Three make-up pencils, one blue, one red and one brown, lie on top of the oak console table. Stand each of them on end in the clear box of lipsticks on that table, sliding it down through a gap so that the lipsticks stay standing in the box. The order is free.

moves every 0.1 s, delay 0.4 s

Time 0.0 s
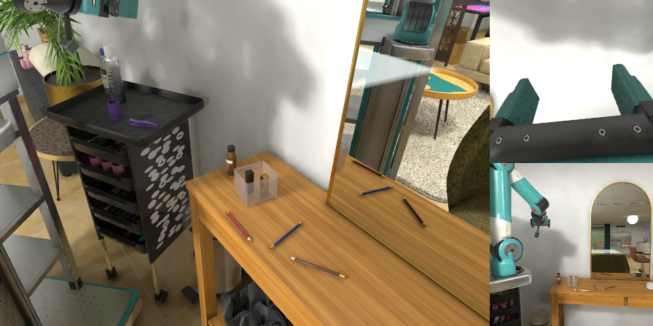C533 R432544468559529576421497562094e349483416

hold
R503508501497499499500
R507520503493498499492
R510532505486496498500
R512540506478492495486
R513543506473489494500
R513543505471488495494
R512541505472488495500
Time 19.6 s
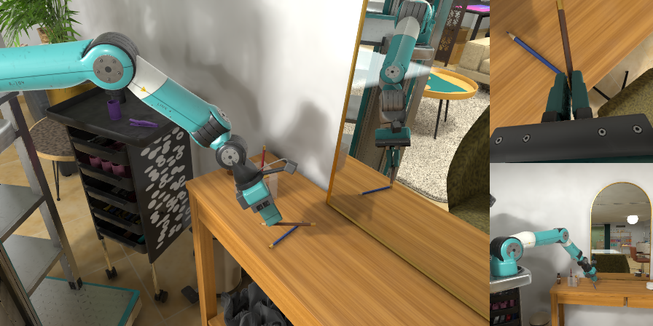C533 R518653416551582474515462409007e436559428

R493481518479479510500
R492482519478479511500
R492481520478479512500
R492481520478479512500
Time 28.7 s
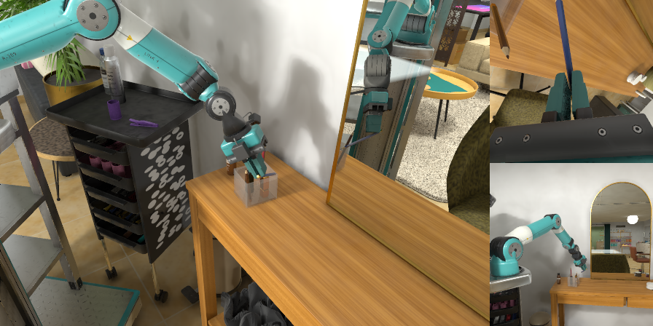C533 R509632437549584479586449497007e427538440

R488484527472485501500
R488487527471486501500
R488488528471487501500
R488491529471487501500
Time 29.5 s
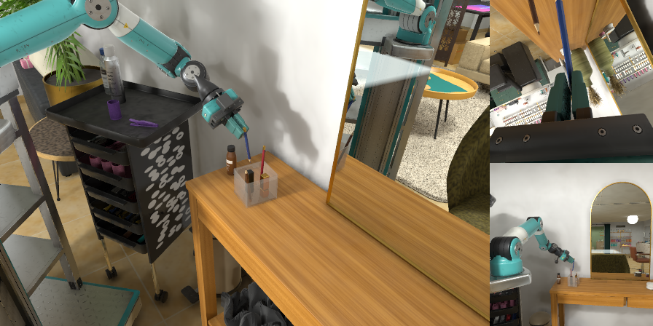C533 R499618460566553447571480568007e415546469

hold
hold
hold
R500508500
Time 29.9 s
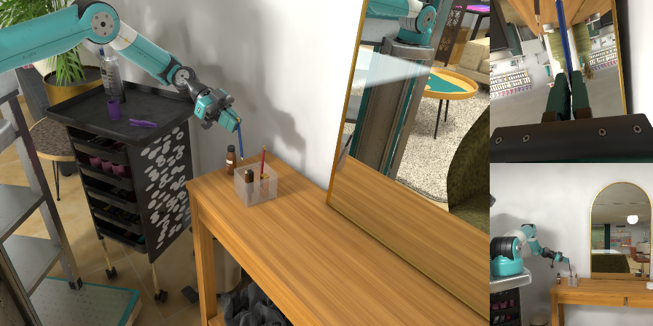C533 R495620468572539442563499578007e412556476

R500517500501500500500
R500528500
R500534500
R500538500
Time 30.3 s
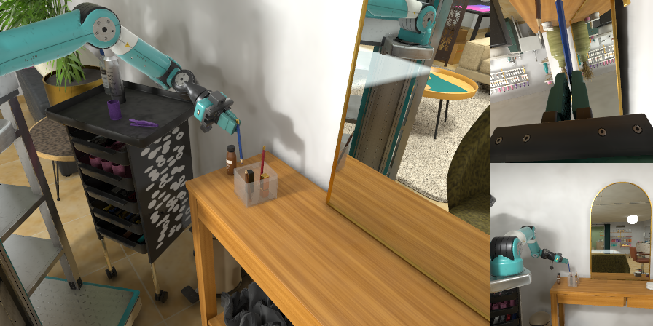C533 R495622468572538442563500578007e412557476

R500536500
R500528500
R500520500
R500515500
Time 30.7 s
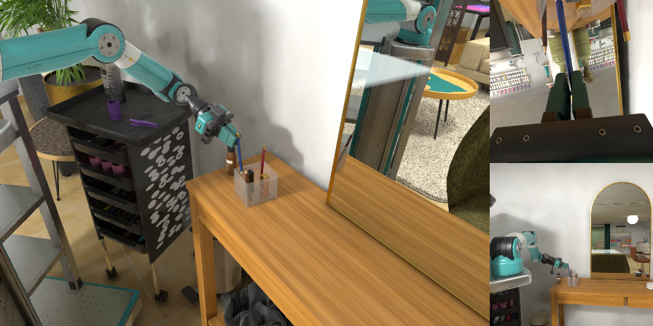C533 R495635468572539442563499577007e413569477

R500512500501500500521
hold
R500502500
hold
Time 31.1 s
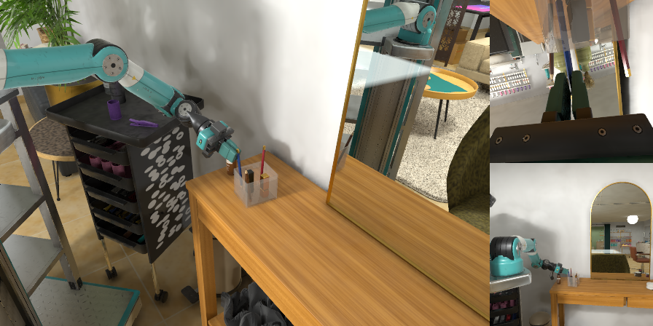C533 R495645468572539442563499578007e413579477

hold
hold
R495494504
R489487509
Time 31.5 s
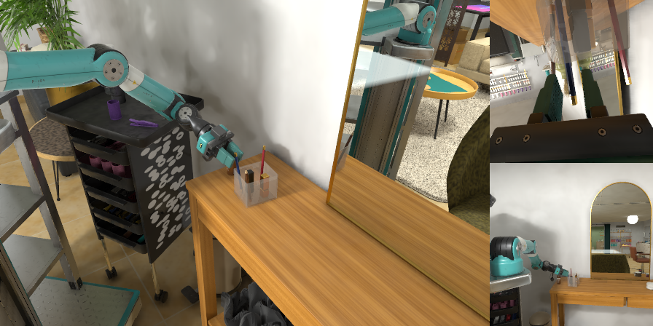C533 R495647468572539442563498578028e413581477

R484476514
R482468514499500500522
R483461514
R485460512500500500500
R489465508
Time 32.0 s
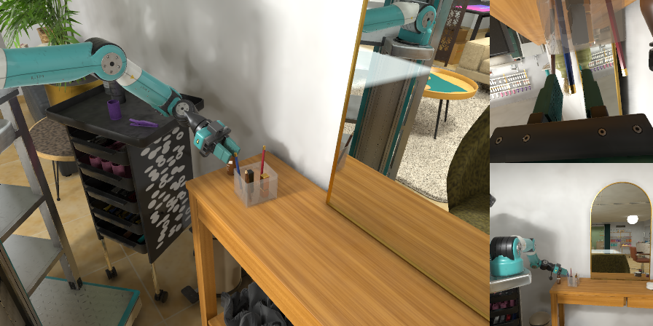C533 R491641471572539443563498578028e410574479

R494476505
R498488502
hold
hold
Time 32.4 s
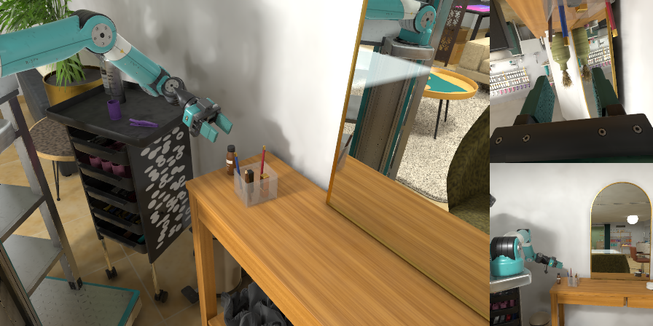C533 R485626476572539443563498578050e406558482

hold
hold
R500499500
hold
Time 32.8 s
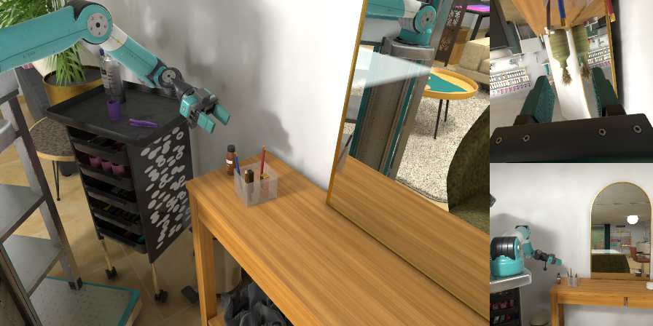C533 R484623477572539443563499578050e405556482

hold
hold
hold
hold
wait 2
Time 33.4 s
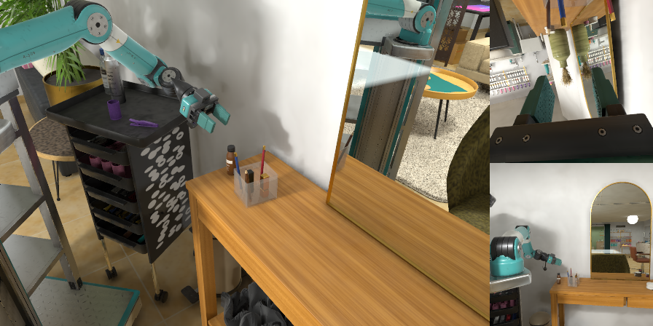C533 R484622477572539442563499578050e405556482

hold
hold
hold
hold
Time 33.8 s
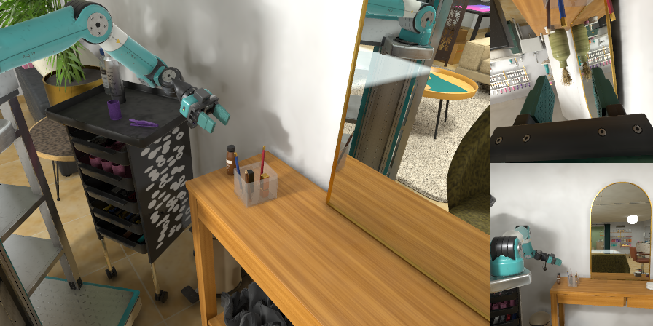C533 R484622477572539442563499578050e405556482

hold
hold
hold
hold
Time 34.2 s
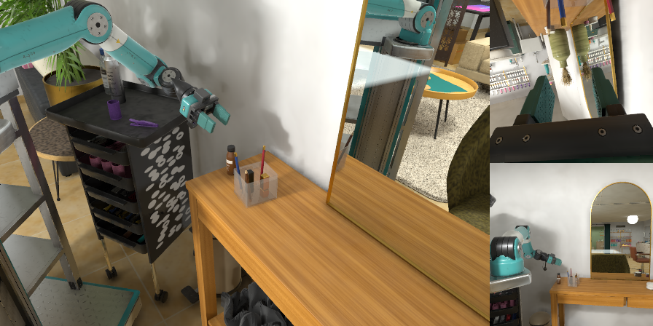C533 R484622477572539442563499578050e405556482

done
